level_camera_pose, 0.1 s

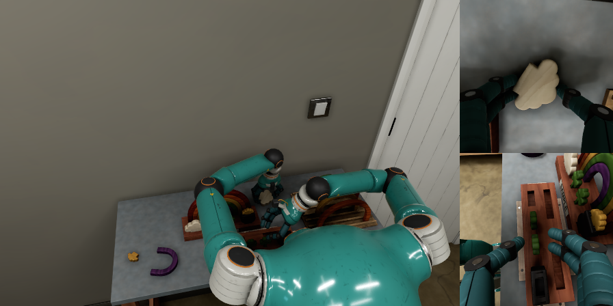R 123 915 720, -60 80 -5, -15 -6 99, 33, tips 0 -26 146, 12 24 147, -12 24 147. L 141 1006 960, -4 99 13, 97 1 24, 54, tips 0 37 146, 12 -34 147, -12 -35 146. Base. Camera 1016, 0 63 78, 100 1 0
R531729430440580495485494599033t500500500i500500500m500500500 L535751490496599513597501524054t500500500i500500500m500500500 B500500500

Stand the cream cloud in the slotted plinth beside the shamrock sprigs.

Rm500501500 L535752490496599513597501524039t500494499i500502499m500502500
